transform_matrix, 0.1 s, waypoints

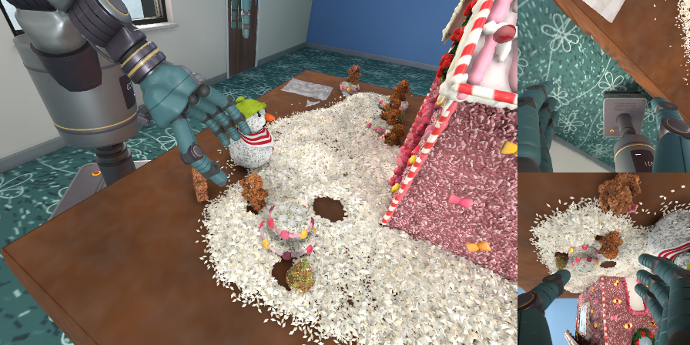R 557 -679 957, 61 -13 -78, 28 96 6, 144, tips 0 -88 232, 37 85 235, 0 85 235, -37 85 235. L 715 266 1084, -1 0 -100, 0 -100 0, 202, tips 0 120 232, 37 -117 234, 0 -117 234, -37 -117 234. Camera 528 -1197 1307, 17 76 -62, 98 -17 6
right matrix: -0.738 0.283 0.612 0.557 0.259 0.957 -0.130 -0.679 -0.623 0.063 -0.780 0.957; gripper: 0.144; thumb: 0.000 -0.088 0.232; index: 0.037 0.085 0.235; middle: 0.000 0.085 0.235; ring: -0.037 0.085 0.235
left matrix: 1.000 0.001 -0.006 0.715 0.001 -1.000 0.001 0.266 -0.006 -0.001 -1.000 1.084; gripper: 0.202; thumb: 0.000 0.120 0.232; index: 0.037 -0.117 0.234; middle: 0.000 -0.117 0.234; ring: -0.037 -0.117 0.234

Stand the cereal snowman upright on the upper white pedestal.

right matrix: -0.738 0.282 0.612 0.553 0.264 0.957 -0.122 -0.672 -0.620 0.072 -0.781 0.957; gripper: 0.145; thumb: 0.000 -0.087 0.232; index: 0.037 0.085 0.234
left matrix: 1.000 0.001 -0.001 0.715 0.001 -1.000 0.001 0.266 -0.001 -0.001 -1.000 1.084
